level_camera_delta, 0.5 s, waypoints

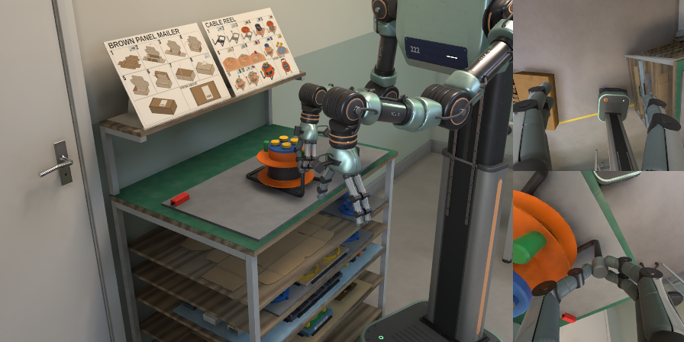R 124 725 1701, -16 98 -13, 37 -6 -93, 15, tips 0 -17 143, 12 16 145, -12 16 145. L 170 584 1133, 0 100 0, -53 0 85, 126, tips 0 75 145, 12 -74 147, -12 -74 147. Base. Camera 853, -1 40 92, 100 4 0

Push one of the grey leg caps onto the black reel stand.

R500501501500500500503t500498499i500501500m500500500 L500500500
